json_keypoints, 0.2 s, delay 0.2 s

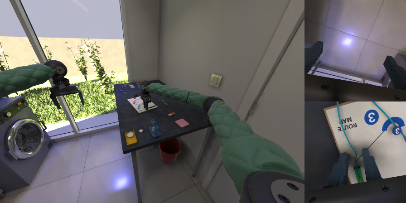R 873 -339 24, 0 1 -100, 100 8 0, 26. L 839 160 200, 0 0 -100, 0 100 0, 110. Camera 147 -42 511, 79 -39 -48, -44 -90 0
{"right": {"points": [872.8, -340.2, 143.8, 850.2, -340.5, 23.7, 896.1, -336.6, 23.9]}, "left": {"points": [839.4, 159.8, 319.6, 839.1, 225.1, 199.8, 839.3, 95.1, 199.5]}}

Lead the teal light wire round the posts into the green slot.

{"right": {"points": [874.2, -331.1, 143.7, 851.1, -334.7, 23.8, 896.4, -327.2, 23.6]}, "left": {"points": [839.3, 160.0, 319.6, 839.1, 225.1, 199.7, 839.3, 95.1, 199.5]}}
